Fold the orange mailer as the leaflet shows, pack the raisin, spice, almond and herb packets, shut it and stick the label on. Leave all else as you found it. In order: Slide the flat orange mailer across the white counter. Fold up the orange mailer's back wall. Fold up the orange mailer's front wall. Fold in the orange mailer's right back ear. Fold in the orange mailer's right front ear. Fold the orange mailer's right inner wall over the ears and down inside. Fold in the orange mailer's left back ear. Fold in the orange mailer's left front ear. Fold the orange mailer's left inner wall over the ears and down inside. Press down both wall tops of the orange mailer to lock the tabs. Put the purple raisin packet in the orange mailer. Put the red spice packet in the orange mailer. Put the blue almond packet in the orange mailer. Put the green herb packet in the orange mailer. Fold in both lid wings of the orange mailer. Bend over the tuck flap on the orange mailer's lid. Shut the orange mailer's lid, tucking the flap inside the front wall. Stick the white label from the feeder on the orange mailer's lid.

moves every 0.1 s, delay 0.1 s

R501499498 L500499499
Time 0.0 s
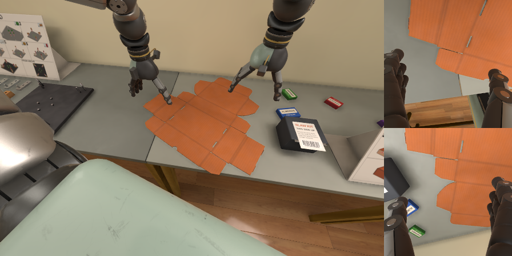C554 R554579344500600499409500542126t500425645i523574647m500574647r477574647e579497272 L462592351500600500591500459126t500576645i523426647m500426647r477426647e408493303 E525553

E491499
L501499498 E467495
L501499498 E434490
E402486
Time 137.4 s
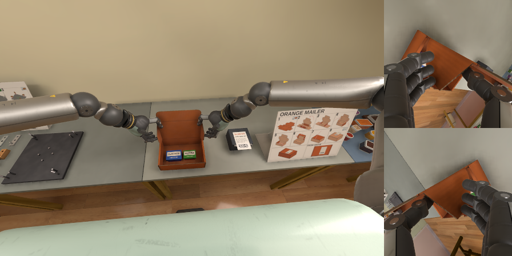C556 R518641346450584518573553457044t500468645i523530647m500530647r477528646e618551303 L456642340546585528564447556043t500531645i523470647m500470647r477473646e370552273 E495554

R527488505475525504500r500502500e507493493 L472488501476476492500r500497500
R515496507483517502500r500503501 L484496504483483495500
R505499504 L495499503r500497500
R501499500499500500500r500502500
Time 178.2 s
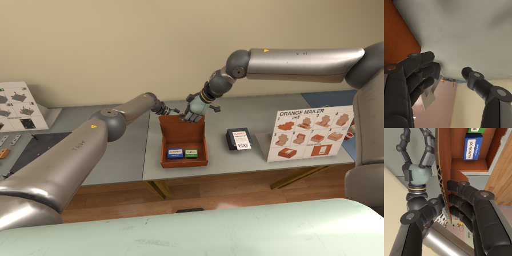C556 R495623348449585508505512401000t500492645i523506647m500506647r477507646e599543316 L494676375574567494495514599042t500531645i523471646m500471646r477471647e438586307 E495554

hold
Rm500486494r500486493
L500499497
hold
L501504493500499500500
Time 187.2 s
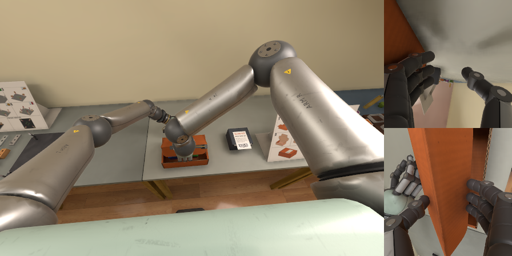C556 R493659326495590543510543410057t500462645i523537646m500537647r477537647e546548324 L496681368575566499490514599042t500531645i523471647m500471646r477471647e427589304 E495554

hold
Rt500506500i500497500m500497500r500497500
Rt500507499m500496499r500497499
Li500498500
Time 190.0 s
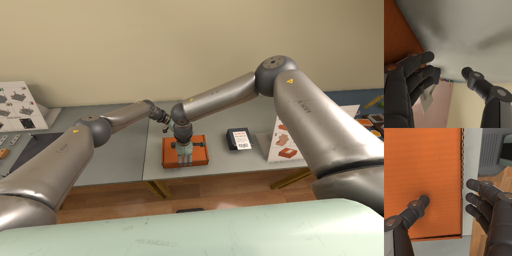C556 R493669321500600497511497401057t500461645i523536647m500536646r477536646e554556324 L496681368575566499490514599042t500531645i523471646m500471646r477471647e426589303 E495554

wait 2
R501489499t500504500i500497500m500497500r500497500 L496488506t500498500i500503500m500502500r500503500
R504476498t500506500i500494500m500494500r500494500 L490476513t500494500i500506500m500506500r500506500
R520466494t500509500i500491500m500491500r500491500 L480464514t500491500i500509500m500509500r500509500
R537463490t500510500i500489500m500489500r500489500 L472458509500500501500t500489500i500511500m500511500r500511500
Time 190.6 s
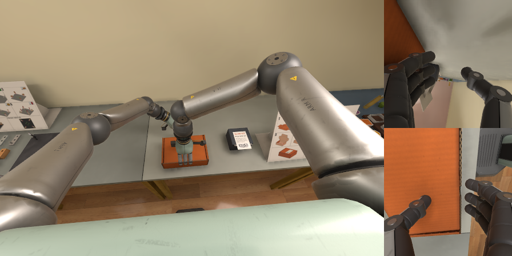C556 R494664321500600497511497401051t500464645i523534647m500533646r477534646e555552325 L494676371575566499490514599038t500529645i523473647m500473646r477473647e426586304 E495554

R536471490t500505500i500497500m500497500r500497500 L471462491500500504500t500489500i500511500m500511500r500511500e462479496
R527482491t500508498i500496499m500497499r500497499 L474468473501501508500t500497499i500503499m500501500r500502499e451488485
R523487492t500502500i500498500m500498500r500499500 L471470464502502511500t500500501i500502499m500500501r500501499e449493479
R525487491t500505500i500495500m500496500r500496500 L467467461503502512500t500498500i500503500m500502500r500503500e448485475
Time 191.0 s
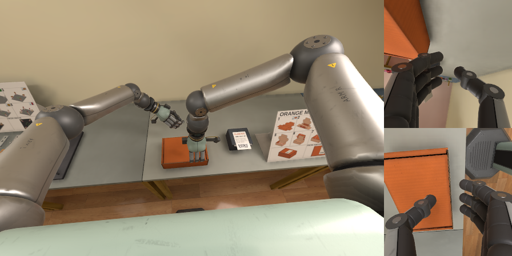C556 R507652317500600497511497401035t500473645i523526647m500526646r477526646e570544324 L481661369571571499489512599017t500519645i523484647m500484646r477484647e407578301 E495554

R523487492m500496501 L463466459503502515500t500496500m500504500
R514493495t500502500i500499500m500500501r500500501 L457469457504501519500t500496499i500501500m500503499r500501500
R505498498t500511497i500494499m500495499r500495499 L462478464505501519500t500487495i500507498m500508498r500506498
Rt500501500i500499500m500499500r500498500 L479490480t500499500i500501500m500501500r500501500
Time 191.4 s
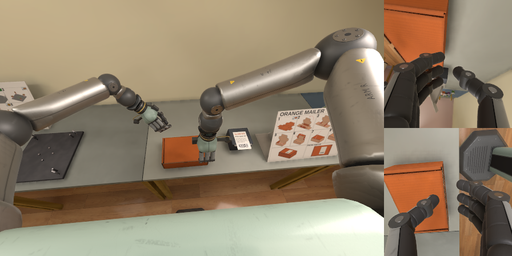C556 R516648315500600497511497401028t500477645i523522647m500522647r477523646e580541322 L464647352552585503489503599013t500516645i523486647m500486647r477486646e385569289 E495554

L495498495500501503500t500497500i500502500m500501500r500502500
Rt500496501 L501501500t500504502i500498501m500498501r500498501
hold
hold
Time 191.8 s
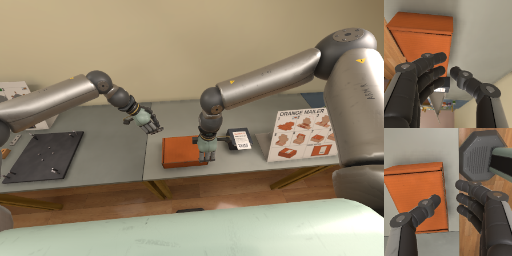C556 R516648315500600496511496401024t500479644i523520646m500521647r477521646e580541322 L458645348544590505489499599007t500512644i523488646m500488646r477488646e382566286 E495554

Lt500501501
R502498498 L503499498
hold
R502499499 L503499499
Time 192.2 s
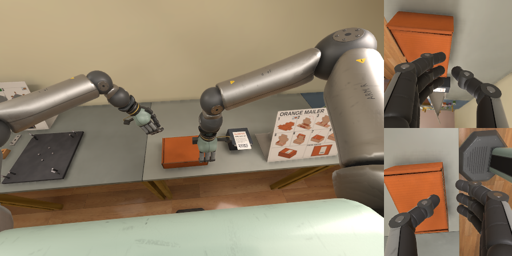C555 R517648315500600497511497401026t500478645i523520646m500521647r477521646e581540322 L459645347544590505490500599010t500515645i523487647m500487647r477487646e382566287 E495554

hold
L501499499
hold
R505501499
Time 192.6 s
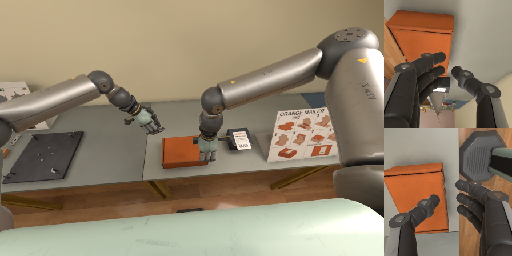C556 R517648315500600496511496401026t500478645i523520646m500521647r477521646e581540322 L459645347544590505490500599010t500515645i523487647m500487647r477487646e382566286 E495554

R514504500
R521506501500502502500e522501494
R525507502498508506500
R526507503496515511500
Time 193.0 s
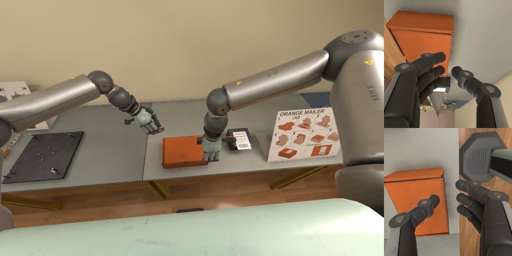C556 R522650316499600496509496401026t500478645i523520646m500521647r477521646e586541321 L459645347544590505490500599010t500515645i523487647m500487647r477487646e382566286 E495554

R527507502494523517500
R528507501493528521500
R528508501493530522500
R527508501492531523500
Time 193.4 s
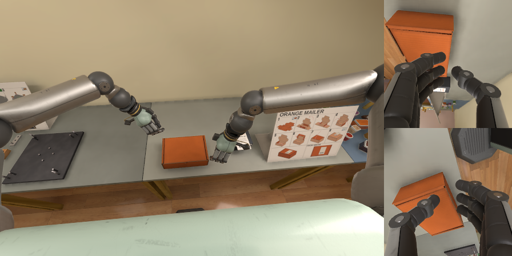C556 R532653317474596492480486403026t500478645i523520646m500521647r477521646e614549306 L459646347544590505490500599010t500515645i523487647m500487647r477487646e382566286 E495554

R525508501492531523500
R525508501493530522500
R524508500493530522500
R524508500492530523500
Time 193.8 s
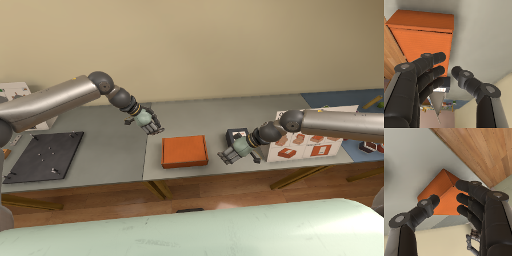C555 R542657318441581501447463424026t500478645i523520646m500521647r477521646e636559280 L459646348544590505490500599010t500515645i523487647m500487647r477487646e381566287 E495554

R523508499493530523500
R523509499493530522500
R522509499493530522500
R520508500493530523500
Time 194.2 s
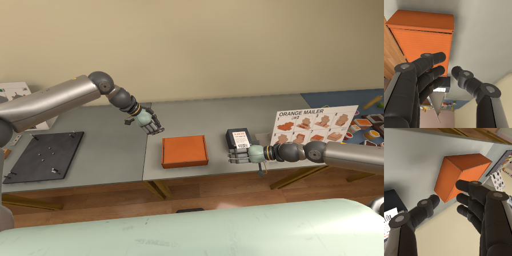C555 R552660319423559525436435459026t500478645i523520646m500521647r477521646e644562262 L459646348544590505490500599010t500515645i523487647m500487647r477487646e382566287 E495554

R520508499493531523500 L499500499
R520508499493531523500e495521508
R519508499493531523500e491529514
R518507500493531523500
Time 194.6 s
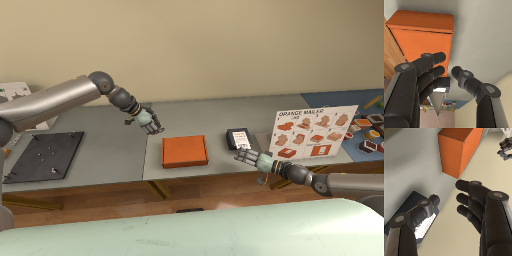C555 R562663320425538554452413495026t500478645i523520646m500521647r477521646e643568260 L459646348544590505490500599010t500515645i523487647m500487647r477487646e382566287 E495554

R517507499493531523500
R517507500494528521500
R518507500496521516500
R519507501498513510500e496516493
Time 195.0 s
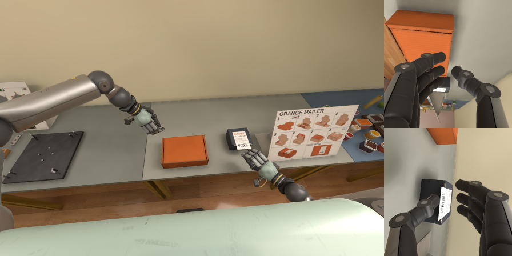C555 R572666321445525580486403520026t500478645i523521646m500521647r477521646e639581263 L459645348544590505490500599010t500515645i523487647m500487647r477487646e382566287 E495554

R520506503499507504500e500507490
R517505502e501501493
R508502501500500500500e501500497
hold
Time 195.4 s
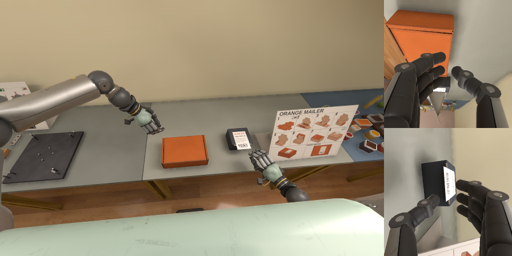C555 R581669322454522586497403524026t500478645i523520646m500521647r477521646e638585260 L459645348544590505490500599010t500515645i523487647m500487647r477487646e382566287 E495554

R498499499
hold
hold
hold
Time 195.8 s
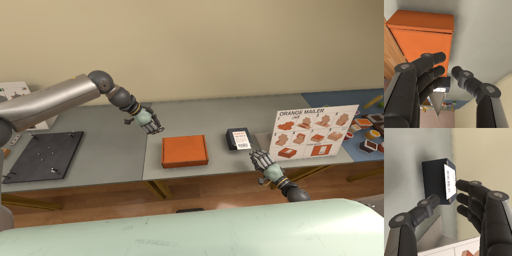C555 R581669322453522586497403524026t500478645i523520646m500521647r477521646e639584259 L459645348544590505490500599010t500515645i523487647m500487647r477487646e382566287 E495554

R498500500
hold
hold
R499499499
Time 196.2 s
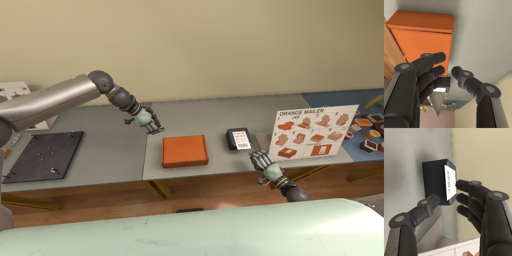C555 R581669323453522586497403524026t500478645i523520646m500521647r477521646e638585259 L459645348544590505490500599010t500515645i523487647m500487647r477487646e382566287 E495554

hold
R499499500
R493503510500501500500
R486507523500502500500
R485507527500502500500
R489504523
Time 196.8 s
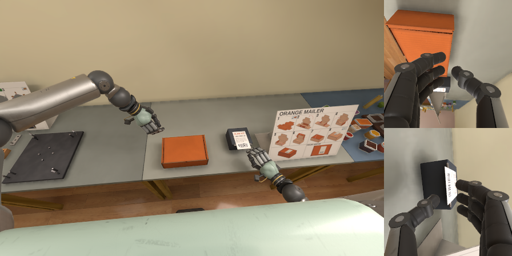C555 R577671328455522586498403524026t500478645i523520646m500521647r477521646e637587262 L459645348544590505490500599010t500515645i523487647m500487647r477487646e381566287 E495554

R493501515
R496500508
R498499503
R499499500
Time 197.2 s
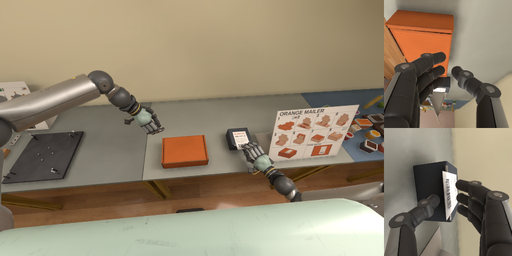C555 R574672335455522587498403524026t500478645i523520646m500521647r477521646e635590264 L459645348544590505490500599010t500515645i523487647m500487647r477487646e382566287 E495554

hold
hold
Rt500502500i500498500m500497500r500498500
Rt500504500i500495500m500495500r500496500
Rt500504500m500495500r500496500
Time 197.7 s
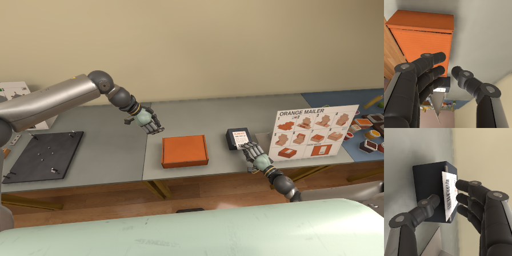C555 R574672336455522587498403524024t500478645i523520646m500520647r477520646e635590264 L459645348544590505490500599010t500515645i523487647m500487647r477487646e382566287 E495554

Rt500504500i500495500m500494500r500496500
Rt500504500i500495500m500494500r500496500
Rt500504500i500495500m500494500r500496500
Rt500504500i500495500m500494500r500496500
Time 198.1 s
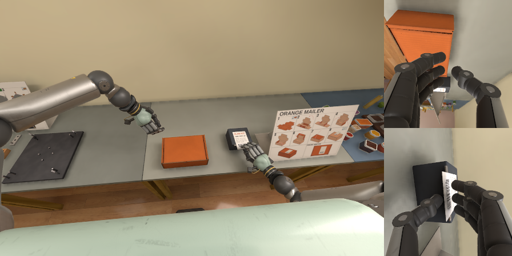C555 R574672336455522587498403524012t500483645i523514647m500513647r477515646e635590265 L459645348544590505490500599010t500515645i523487647m500487647r477487646e382566287 E495554

Rt500504500i500495500m500494500r500496500
Rt500504500i500495500m500494499r500496500
Rt500504500i500495500r500496500
Rt500504500i500495500m500497500r500496500
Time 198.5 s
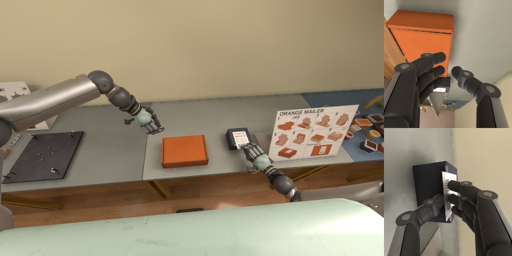C555 R574672336455522587498403524001t500487645i523508647m500506647r477511646e635590264 L459645348544590505490500599010t500515645i523487647m500487647r477487646e382566287 E495554

Rt500504500i500497500m500499500r500495500
Rt500499500r500495500
Rt500502499i500499499m500497499r500499499
Rt500510495i500495497m500493497r500496497
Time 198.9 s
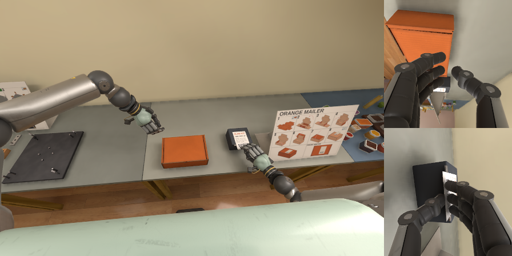C555 R574672336455522587498403524000t500488645i523504647m500506647r477507647e635590265 L459645348544590505490500599010t500515645i523487647m500487647r477487646e382566287 E495554

Rt500518491i500491496m500490496r500493496
Rt500520490i500490496m500489495r500491496
Rt500519490
Ri500490495m500488494
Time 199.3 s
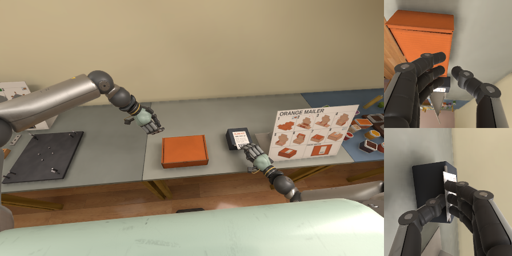C555 R574672336455522587498403524000t500491644i523503646m500505647r477507646e635590265 L459645348544590505490500599010t500515645i523487647m500487647r477487646e382566287 E495554

hold
hold
hold
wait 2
R500497496
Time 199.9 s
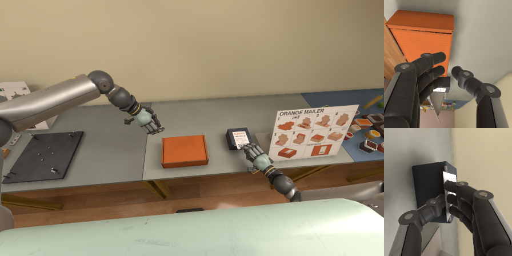C555 R574672336455522587498403524000t500491644i523503646m500505646r477506646e635590265 L459645348544590505490500599010t500515645i523487647m500487647r477487646e382566287 E495554

R500491490
R502482481499500500500
R504469474497500500500t500515492i500493497m500486493
R506457473496500500500t500511494i500495498r500497499
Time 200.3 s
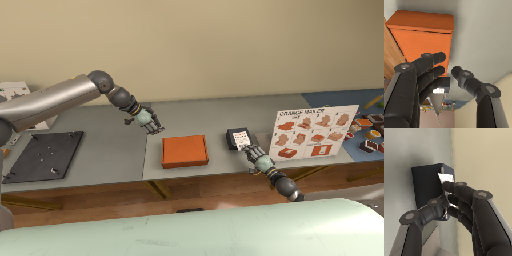C556 R575668332455523587498403525000t500495642i523500644m500507647r477502644e637586262 L459645348544590505490500599010t500515645i523487647m500487647r477487646e382566286 E495554

R510445475496499500500t500512493m500482491
R510449480497499500500t500512494
R505471490
R500491498
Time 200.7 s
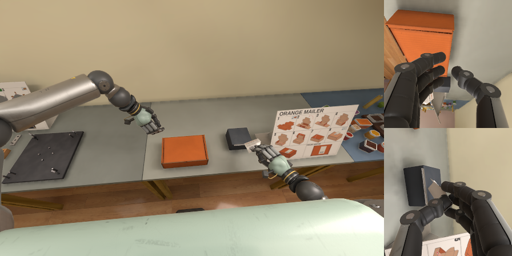C555 R579648322456529585498405531000t500495642i523499644m500508647r477499643e646564250 L459645348544590505490500599010t500515645i523487647m500487647r477487646e381566287 E495554

hold
hold
hold
Rt500511494m500481490
